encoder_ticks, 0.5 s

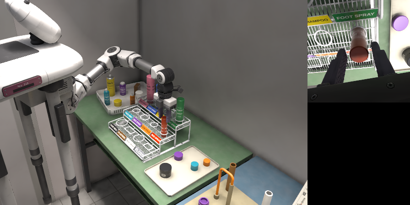R joints -8 108 84 107 71 90 88, 559 -348 173, 0 -1 -100, -12 -99 1, 41. Torso joints 589. Base. Camera -381 -1081 958, 66 56 -51, 65 -76 1
1953,3280,3009,3261,2857,3066,3047,41,589,0,0,2048

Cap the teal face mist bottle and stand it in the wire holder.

2094,3309,3012,3116,2833,3107,3042,55,588,0,0,2048
